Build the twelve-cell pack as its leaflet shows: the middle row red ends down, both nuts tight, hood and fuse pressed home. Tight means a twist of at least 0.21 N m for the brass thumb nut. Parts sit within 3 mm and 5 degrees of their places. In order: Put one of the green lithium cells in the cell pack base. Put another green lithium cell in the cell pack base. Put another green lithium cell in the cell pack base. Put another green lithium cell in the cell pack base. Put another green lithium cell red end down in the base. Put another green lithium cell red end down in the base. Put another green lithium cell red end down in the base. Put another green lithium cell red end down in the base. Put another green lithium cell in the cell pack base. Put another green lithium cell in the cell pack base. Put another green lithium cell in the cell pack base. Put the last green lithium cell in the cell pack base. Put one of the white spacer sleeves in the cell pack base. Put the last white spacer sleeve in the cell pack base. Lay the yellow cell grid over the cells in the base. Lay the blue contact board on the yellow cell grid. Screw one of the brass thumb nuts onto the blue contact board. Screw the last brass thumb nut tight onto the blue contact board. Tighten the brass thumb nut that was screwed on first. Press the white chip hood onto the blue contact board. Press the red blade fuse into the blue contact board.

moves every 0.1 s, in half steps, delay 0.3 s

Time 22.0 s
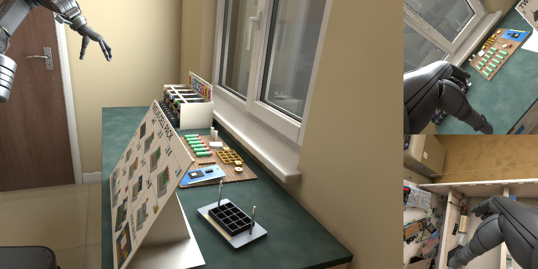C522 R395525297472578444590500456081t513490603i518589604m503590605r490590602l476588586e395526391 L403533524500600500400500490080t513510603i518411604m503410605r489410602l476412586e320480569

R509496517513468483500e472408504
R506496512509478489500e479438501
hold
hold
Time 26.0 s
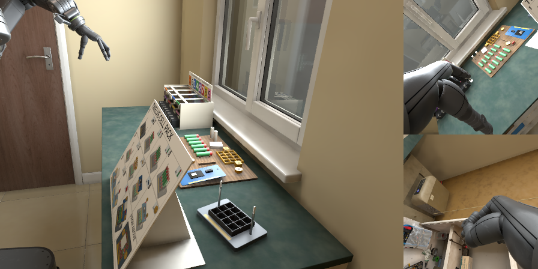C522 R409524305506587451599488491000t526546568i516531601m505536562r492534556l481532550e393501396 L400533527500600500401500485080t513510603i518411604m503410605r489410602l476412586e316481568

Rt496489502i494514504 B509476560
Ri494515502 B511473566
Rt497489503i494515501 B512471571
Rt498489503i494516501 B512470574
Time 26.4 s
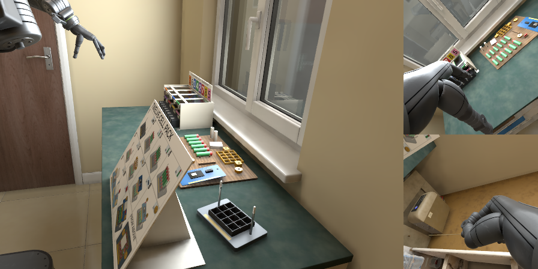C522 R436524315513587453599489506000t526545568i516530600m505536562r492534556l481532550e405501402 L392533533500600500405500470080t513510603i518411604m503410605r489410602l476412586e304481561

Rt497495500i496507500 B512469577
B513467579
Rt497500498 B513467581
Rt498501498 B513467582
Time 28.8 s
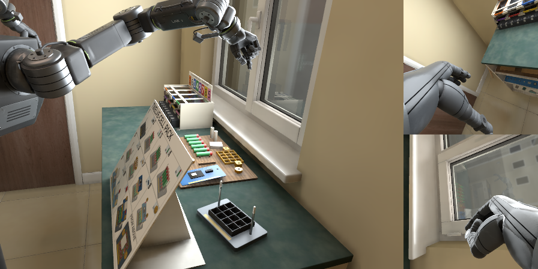C522 R538524457546587485550489586000t518537568i514545602m505536562r492534556l481532550e449501482 L332533542500600500472500404080t513510603i518411604m503410605r489410602l476412586e260481481

R496552457501492511500e515464471
R493578436502490515500e527444449
R492594425503488520500e536434431
R491602421502486521500e545432415
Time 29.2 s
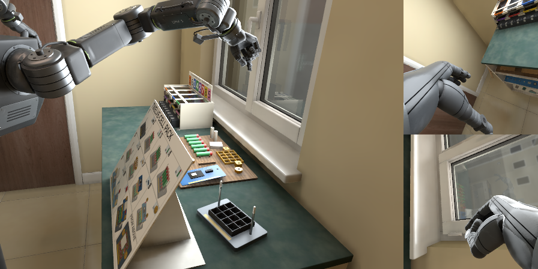C522 R538525456546588485549489586000t518537568i514545602m505536562r492534556l481532550e449500481 L333533542500600500472500404080t513510603i518411604m503410605r489410602l476412586e260481481

R491604421502484521500e552436398
R491606423502484521500e558446385
R491606423502484521500e560458376
R489606422502484521500e564474371
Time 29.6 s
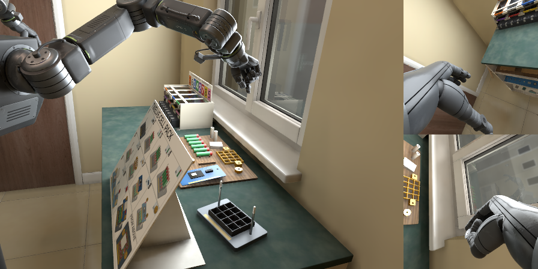C522 R537541444537592489544493589000t518537568i514545602m505536562r492534556l481532550e454490472 L333533542500600500472500404080t513510603i518411604m503410605r489410602l476412586e260481481

R491606423502484521500e566504384
R491604423502484521500e568528401
R492602425500486521500e563540403
R494598427501488517500e556546412
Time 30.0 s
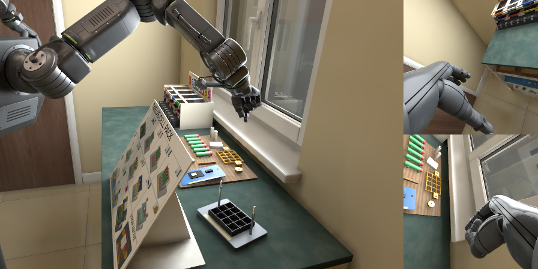C522 R535558431527596493537496593000t518537568i514545602m505536562r492534556l481532550e464483452 L333533542500600500472500404080t513510603i518411604m503410605r489410602l476412586e260481481

R494592432501490513500e551552423
R497584437502494509500e543556437
R499576444e536554448
R502568451
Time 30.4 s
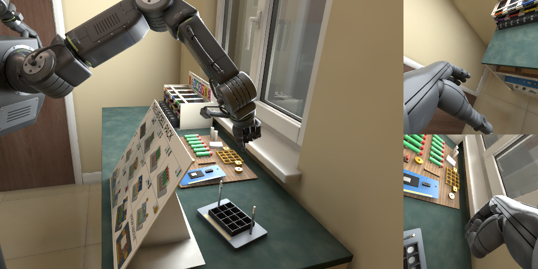C522 R534575420517599496530499596000t518537568i514545602m505536562r492534556l481532550e474488436 L333533542500600500472500404080t513510603i518411604m503410605r489410602l476412586e260481482

R501558459
R500540471498500499500
hold
hold
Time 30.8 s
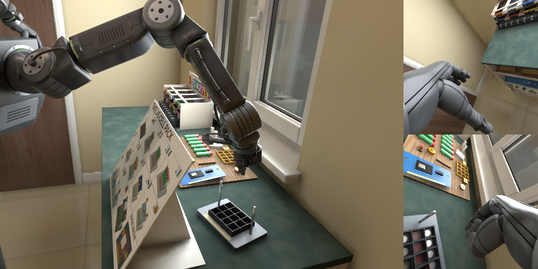C522 R535587411513599497527499596000t518537568i514545602m505536562r492534556l481532550e481497426 L333533541500600500472500404080t513510603i518411604m503410605r489410602l476412586e260481482

R497500497500500500500
hold
hold
R495522496
R491544495
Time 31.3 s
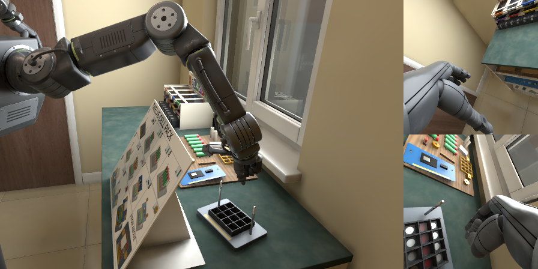C522 R535591408513599496527500596000t518537568i514545602m505536562r492534556l481532550e483501424 L333533542500600500472500404080t513510603i518411604m503410605r489410602l476412586e260481482

R488564492
R486572492
R488572492
R491568495
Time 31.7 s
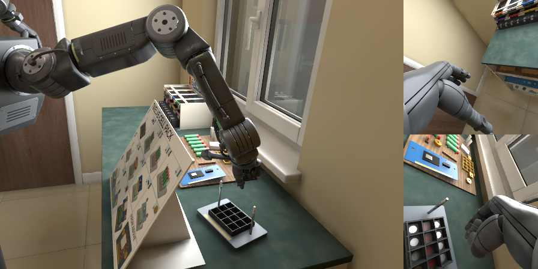C522 R534596408513599496527500596000t518537568i514545602m505536562r492534556l481532550e484502423 L333533542500600500472500404080t513510603i518411604m503410605r489410602l476412586e260481482

R495556496
R496546499
R496538499
R496532499
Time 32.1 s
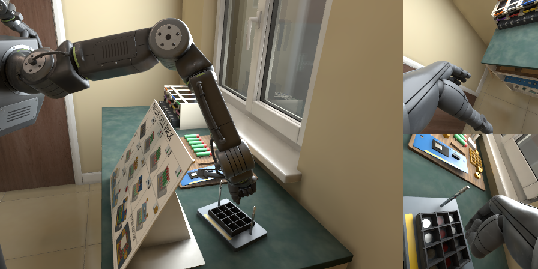C522 R533607407513599496527500596000t518537568i514545602m505536562r492534556l481532550e486509418 L333533541500600500472500404080t513510603i518411604m503410605r489410602l476412586e260481482

hold
R497510497
Ri497500500
hold
